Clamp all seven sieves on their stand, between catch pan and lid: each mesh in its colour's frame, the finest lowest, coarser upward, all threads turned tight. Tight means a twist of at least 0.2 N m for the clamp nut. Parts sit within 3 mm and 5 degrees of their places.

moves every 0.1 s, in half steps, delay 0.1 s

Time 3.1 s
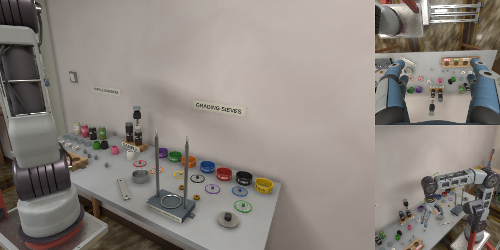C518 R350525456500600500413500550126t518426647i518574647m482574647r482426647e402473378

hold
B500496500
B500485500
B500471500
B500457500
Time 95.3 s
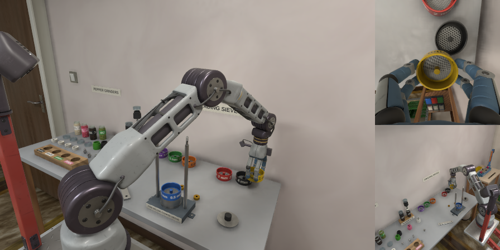C518 R579620460500600500558500582068t519458647i518541647m482540646r482459647e512516408

R391484488499506502500t500512499i500482498m500484498r500518498
R392484491
R392484491500504500500t499511499i500483498r500517498
R391484488499506502500
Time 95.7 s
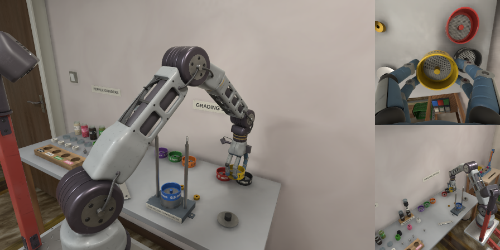C518 R556617457500600500560500580067t519458646i518541647m482540646r482459647e498502405

R391484488499506502500t499509499i500485498m500486498r500515498
R393484489499504502500
R392484491500504500500
R393484489499504502500
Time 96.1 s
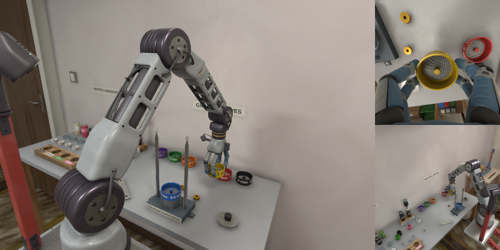C518 R533613455500600500563500577067t519458646i518541647m482540646r482459647e485491401

R392484486499506502500
R395486478499508502500
R404488466500508500500
R419492453500510500500
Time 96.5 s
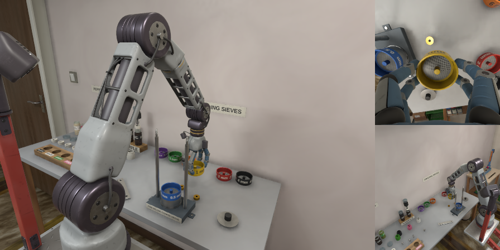C518 R511610452500600500567500574067t519458646i518541647m482540646r482459647e471484395

R435494437499514502500
R446496425499518502500
R456498419501522503500
R462500422499524502500
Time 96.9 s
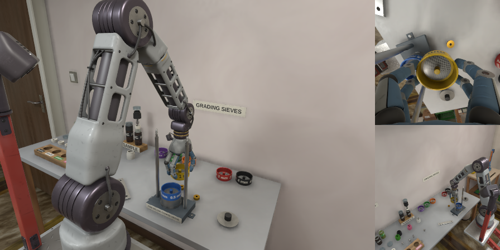C518 R496609439501600500574500567067t519458646i518541647m482540646r482459647e462478384

R472500440500522500500
R484500460500516500500
R493500480
hold
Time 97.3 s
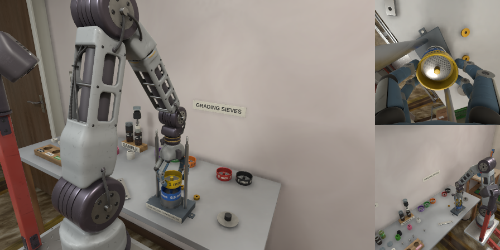C518 R489609427500600501583499555067t519458646i518541647m482540646r482459647e457475375

hold
hold
hold
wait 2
R500510500
